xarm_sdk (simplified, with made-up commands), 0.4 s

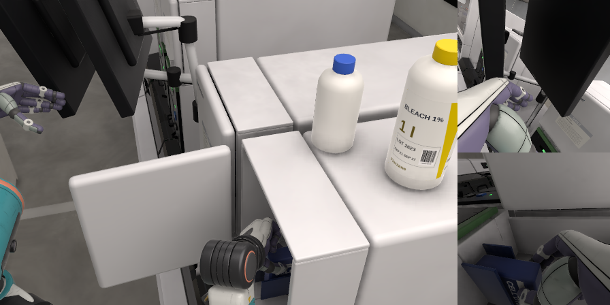R 351 -490 1438, 49 -50 -72, 72 69 1, 26, tips 16 25 122, 24 66 123, 7 66 123, -8 28 64, -17 31 56. L 298 17 1643, 36 -83 -42, -92 -40 0, 93, tips 15 10 122, 21 -103 119, 4 -105 123, -13 -106 119, -28 -102 98. Camera -200 -714 2166, 67 41 -62, 51 -86 -1
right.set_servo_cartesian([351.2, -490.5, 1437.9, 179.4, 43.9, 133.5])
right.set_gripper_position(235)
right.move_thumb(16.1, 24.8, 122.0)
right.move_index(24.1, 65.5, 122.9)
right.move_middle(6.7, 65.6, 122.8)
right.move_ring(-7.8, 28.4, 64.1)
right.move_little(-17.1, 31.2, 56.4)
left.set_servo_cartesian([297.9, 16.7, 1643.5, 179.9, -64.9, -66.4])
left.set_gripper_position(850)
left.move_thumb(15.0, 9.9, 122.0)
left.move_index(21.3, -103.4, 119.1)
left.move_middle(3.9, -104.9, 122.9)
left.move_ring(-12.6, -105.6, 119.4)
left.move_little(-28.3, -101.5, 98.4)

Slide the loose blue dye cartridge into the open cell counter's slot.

right.set_servo_cartesian([351.6, -490.7, 1436.6, 179.3, 43.9, 133.4])
right.set_gripper_position(251)
right.move_thumb(16.1, 23.7, 122.0)
right.move_index(23.8, 66.9, 122.9)
right.move_middle(6.8, 66.7, 122.8)
right.move_ring(-8.7, 28.4, 64.1)
right.move_little(-16.7, 31.3, 57.1)
left.set_servo_cartesian([299.3, 15.7, 1643.1, 179.9, -64.8, -66.3])
